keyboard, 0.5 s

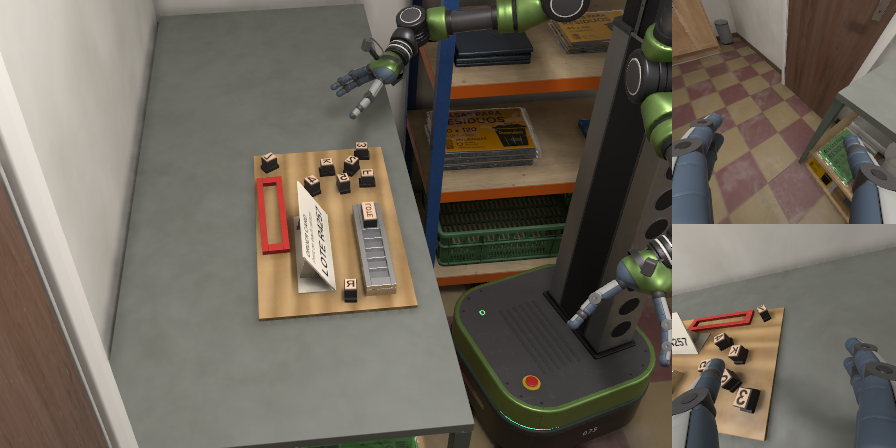R 6 1004 1518, -78 55 -30, -25 17 95, 126, tips 0 -75 146, 12 74 147, -12 74 147. L 443 1004 810, -43 59 -69, -83 4 56, 126, tips 0 75 145, 12 -74 147, -12 -74 147. Base. Camera 1116, -1 68 74, 100 2 0

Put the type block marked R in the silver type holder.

R> d3 r2 w4 L> d3 r3 w4 B 25 11 -1.0
